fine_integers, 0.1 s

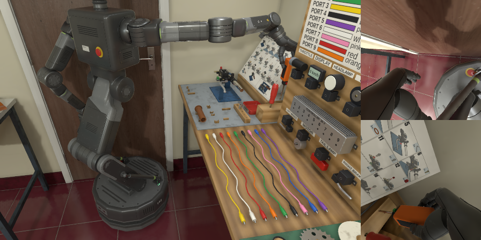R 452 -752 1098, -37 -32 -87, 73 -68 -6, 35, tips 19 22 124, 20 72 126, 3 71 125, -13 70 121, -28 67 110. L -70 257 531, -11 -55 -83, 5 -84 54, 96, tips 15 12 123, 21 -106 124, 4 -106 125, -13 -107 122, -28 -104 102. Base. Camera -740 -973 1484, 68 50 -54, 59 -81 0
45151,-75228,109847,26518,11885,-7295,3538,1887,2154,12435,2020,7249,12573,315,7136,12509,-1295,7016,12114,-2756,6707,10956,-7010,25725,53148,25587,254,-1587,9600,1506,1201,12308,2108,-10571,12422,400,-10624,12529,-1252,-10688,12155,-2813,-10440,10220,0,0,0

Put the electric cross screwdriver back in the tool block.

44457,-78001,109360,26759,11135,-7641,2096,1787,5754,11035,2020,5049,11873,380,6076,12163,-1237,6770,12053,-2756,6807,10956,-7046,25717,53146,25580,252,-1580,9600,1505,1201,12308,2108,-10565,12424,400,-10618,12530,-1252,-10691,12154,-2813,-10436,10222,-1,5,1
